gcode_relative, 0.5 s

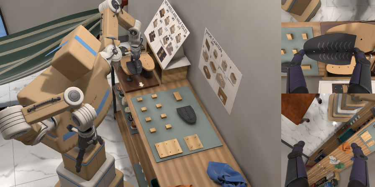R 279 -238 500, 0 0 -100, 0 100 0, 126, tips 0 -74 146, 0 74 147. L -27 611 183, 1 0 -100, -75 66 -1, 126, tips 0 77 144, 0 -73 146. Base. Camera 818 -795 1619, -35 61 -72, 86 51 1

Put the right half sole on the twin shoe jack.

T1 G91 G1 X-0.6 Y-0.1 Z0.1
T2 G91 G1 X-48.1 Y19.3 Z-11.4 A0.0 B0.0 C0.0 S117.9
